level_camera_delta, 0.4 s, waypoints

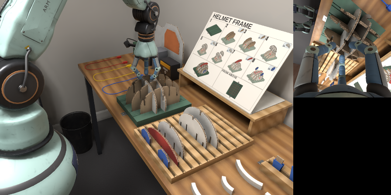R -9 439 879, -2 100 2, 88 1 48, 40, tips 0 -27 147, 24 15 147, -25 14 147. Base. Camera 587, -1 53 85, 100 1 0

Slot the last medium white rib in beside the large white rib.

R610504399499500499498t500500500i499499500m502500500 B500500500
